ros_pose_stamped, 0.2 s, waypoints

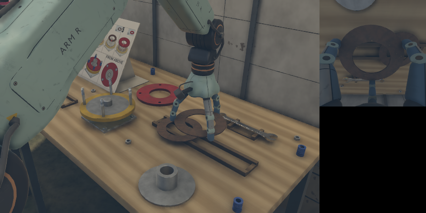R 574 -97 98, 0 -1 -100, 79 61 0, 142, tips 0 -82 146, 67 37 147, -69 38 147. Base. Camera -141 -288 544, 80 35 -48, 40 -92 0
pose: {position: {x: 0.5739, y: -0.0969, z: 0.0980}, orientation: {x: 0.442, y: 0.897, z: -0.002, w: 0.004}}
gripper: {position: 0.1421}
thumb: {thumb_x: 0.0000, thumb_y: -0.0824, thumb_z: 0.1461}
index: {index_x: 0.0672, index_y: 0.0373, index_z: 0.1471}
middle: {middle_x: -0.0687, middle_y: 0.0377, middle_z: 0.1467}
base: {forward: 0.0000, left: 0.0000, turn_left: 0.000}

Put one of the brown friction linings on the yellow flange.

pose: {position: {x: 0.5802, y: -0.0481, z: 0.1200}, orientation: {x: 0.442, y: 0.897, z: -0.001, w: 0.002}}
gripper: {position: 0.1274}
thumb: {thumb_x: 0.0000, thumb_y: -0.0708, thumb_z: 0.1497}
index: {index_x: 0.0508, index_y: 0.0298, index_z: 0.1510}
middle: {middle_x: -0.0507, middle_y: 0.0279, middle_z: 0.1508}
